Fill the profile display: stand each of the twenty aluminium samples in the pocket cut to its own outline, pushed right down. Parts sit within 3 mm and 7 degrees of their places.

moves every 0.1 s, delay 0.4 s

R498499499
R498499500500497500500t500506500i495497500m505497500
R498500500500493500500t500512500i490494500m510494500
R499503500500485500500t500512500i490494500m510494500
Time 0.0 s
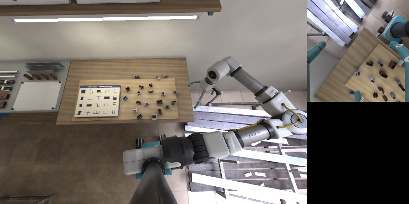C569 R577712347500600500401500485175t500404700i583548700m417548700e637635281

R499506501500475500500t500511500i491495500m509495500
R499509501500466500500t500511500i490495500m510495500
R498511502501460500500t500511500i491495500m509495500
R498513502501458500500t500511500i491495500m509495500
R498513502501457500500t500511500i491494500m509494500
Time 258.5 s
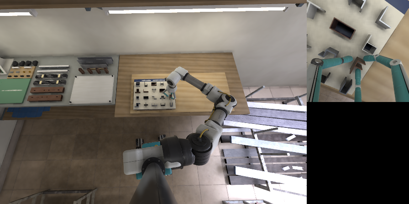C569 R536771372505600502600495502032t500478699i520512700m481512699e606689322

R527451504500501501500
R544446507
R557451509499500502500t500496501i503501500m497501501
R566465510t500491501i508504500m492504501
R569479511499500502500t500488500i510506499m490506500
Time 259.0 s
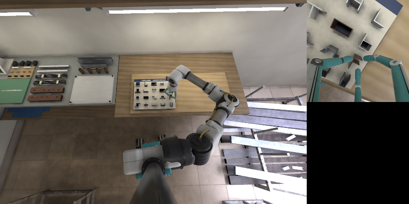C569 R539763372505600502600495501032t500478699i520512700m481512699e608687322

R567491511499500502500
R562496510i503502500
R547498508499500501500
R532498505
R516499502500500500500
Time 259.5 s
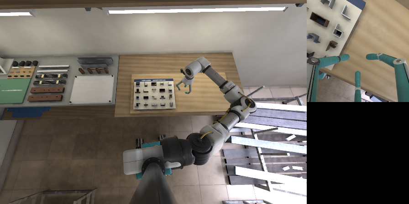C569 R564748377502600501600498501053t500467700i528516699m472516700e621675312

hold
hold
hold
hold
hold
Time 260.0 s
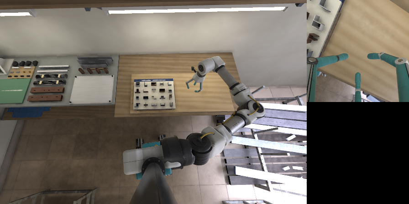C569 R580747380500600500600500501057t500465699i530517700m470518699e627671304

hold
hold
hold
hold
hold
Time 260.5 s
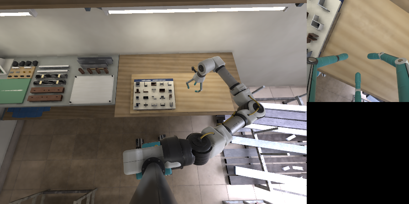C569 R580747380500600500600500501057t500465699i530517700m470518699e627671304

hold
hold
hold
hold
hold
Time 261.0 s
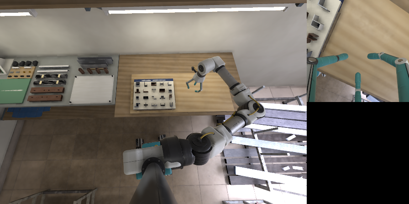C569 R580747380500600500600500501057t500465699i530517700m470518699e627671304

done
